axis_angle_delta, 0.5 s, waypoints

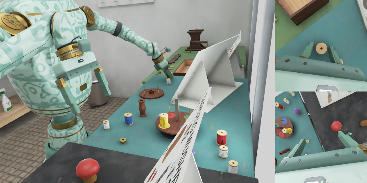R 397 -332 237, 34 -9 -94, -26 -97 0, 110. L 444 498 28, 41 28 -87, 56 -83 -1, 49. Base. Camera 709 -816 472, -32 87 -37, 95 31 -9

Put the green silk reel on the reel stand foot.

left position: 0.0 0.0 1.9; rotation: -0.03 0.03 -1.00 1.0; gripper: 2.8
